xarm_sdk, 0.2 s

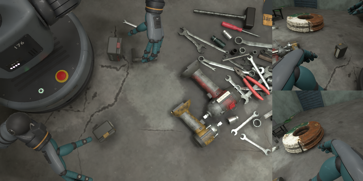R 467 -25 331, 47 66 -58, 81 -58 0, 96, tips 15 -12 123, 21 106 124, 4 106 125, -13 107 122, -28 104 102. L 242 331 234, -8 -61 -79, -99 17 -3, 96, tips 15 12 123, 21 -106 124, 4 -106 125, -13 -107 122, -28 -104 102. Camera 512 130 1114, -16 11 -98, 60 80 -1
right.set_servo_cartesian([467.0, -25.4, 330.6, -179.8, -54.3, 54.1])
right.set_gripper_position(850)
right.move_thumb(14.9, -12.0, 123.1)
right.move_index(21.1, 105.6, 124.2)
right.move_middle(3.9, 106.3, 125.3)
right.move_ring(-12.6, 106.7, 121.6)
right.move_little(-28.2, 104.3, 102.2)
left.set_servo_cartesian([242.2, 330.9, 233.5, -178.1, -37.9, -100.8])
left.set_gripper_position(850)
left.move_thumb(15.0, 12.0, 123.1)
left.move_index(21.1, -105.7, 124.2)
left.move_middle(4.0, -106.2, 125.3)
left.move_ring(-12.6, -106.9, 121.5)
left.move_little(-28.1, -104.4, 102.2)

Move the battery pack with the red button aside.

right.set_servo_cartesian([467.0, -25.4, 330.5, -179.8, -54.3, 54.2])
left.set_servo_cartesian([223.7, 323.8, 217.6, -178.3, -35.7, -109.1])
